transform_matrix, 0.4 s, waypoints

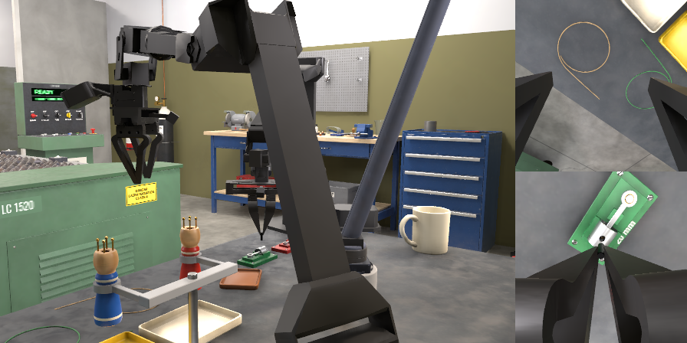R 163 -172 67, 0 1 -100, 100 8 0, 4. L 338 96 221, 0 2 -100, -7 100 2, 66. Camera 104 836 327, 7 -99 -13, -100 -7 0
right matrix: -0.076 0.997 -0.004 0.163 0.997 0.076 0.013 -0.172 0.013 -0.003 -1.000 0.067; gripper: 0.004
left matrix: -0.997 -0.072 0.003 0.338 -0.072 0.997 0.020 0.096 -0.004 0.019 -1.000 0.221; gripper: 0.066

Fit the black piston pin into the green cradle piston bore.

right matrix: -0.070 0.998 -0.005 0.165 0.998 0.070 0.002 -0.170 0.002 -0.005 -1.000 0.057; gripper: 0.000
left matrix: -0.997 -0.074 0.010 0.338 -0.074 0.997 0.011 0.095 -0.011 0.011 -1.000 0.221
